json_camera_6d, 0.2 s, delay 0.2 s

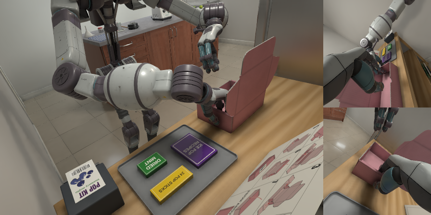R 204 44 710, 29 79 54, 73 -55 41, 4, tips 22 49 151, 30 72 154, 6 73 154. L 206 -163 790, 27 96 11, 53 -24 81, 56, tips 22 -20 153, 30 -96 155, 6 -97 155. Base. Camera 1363, -14 -83 -54
{"right": {"position": [0.204, 0.044, 0.710], "rotation": [-0.621, -0.271, 0.736, 0.728, -0.548, 0.413], "gripper": 0.004, "thumb": [0.022, 0.049, 0.151], "index": [0.030, 0.072, 0.154], "middle": [0.006, 0.073, 0.154]}, "left": {"position": [0.206, -0.163, 0.790], "rotation": [-0.801, 0.165, 0.576, 0.533, -0.241, 0.811], "gripper": 0.056, "thumb": [0.022, -0.020, 0.153], "index": [0.030, -0.096, 0.155], "middle": [0.006, -0.097, 0.155]}, "base": [0.000, 0.000, 0.000]}

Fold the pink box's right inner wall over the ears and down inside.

{"right": {"position": [0.198, 0.055, 0.694], "rotation": [-0.627, -0.267, 0.731, 0.722, -0.551, 0.419], "gripper": 0.000, "thumb": [0.025, 0.070, 0.142], "index": [0.030, 0.057, 0.148], "middle": [0.006, 0.066, 0.151]}, "left": {"position": [0.190, -0.157, 0.772], "rotation": [-0.698, 0.138, 0.702, 0.674, -0.203, 0.710], "gripper": 0.056, "thumb": [0.022, -0.020, 0.153], "index": [0.030, -0.097, 0.155], "middle": [0.006, -0.097, 0.155]}, "base": [0.000, 0.000, 0.000]}
